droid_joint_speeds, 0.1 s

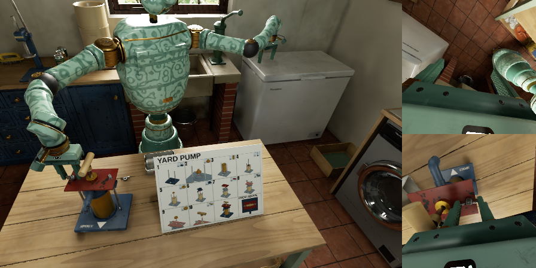R joints 77 70 -68 71 120 -113 -111, 472 -556 238, 1 0 -100, -53 -85 -1, 39. L joints 90 27 77 87 47 132 19, 232 677 313, 0 0 -100, 0 -100 0, 110. Torso joints 386. Base. Camera 1117 -520 850, -60 48 -64, 59 80 4

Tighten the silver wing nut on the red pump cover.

[0.03, -0.09, 0.01, -0.20, 0.08, -0.10, -0.07, 0.50, 0.00, 0.00, 0.00, 0.00, 0.00, 0.00, 0.00, 0.00, 0.000, 0.000, 0.000, 0.00]
